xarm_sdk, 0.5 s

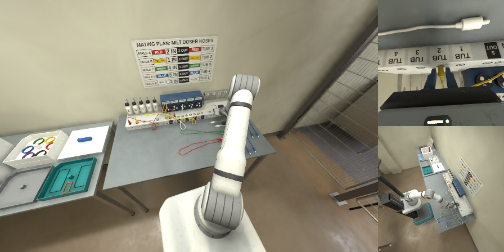R 711 -331 70, 82 -6 -57, 7 100 -1, 22. Base. Head -17 47. Camera 0 127 747, 65 -20 -73, -29 -96 0
arm.set_servo_cartesian([710.8, -330.5, 69.9, -179.0, 55.2, 176.7])
arm.set_gripper_position(173)
base.move(0.0, 0.0, 0.0)
head.move(-17.1, 47.0)

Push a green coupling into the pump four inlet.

arm.set_servo_cartesian([644.5, -322.4, 135.1, -171.8, 52.0, 181.9])
arm.set_gripper_position(219)
head.move(-17.1, 46.8)
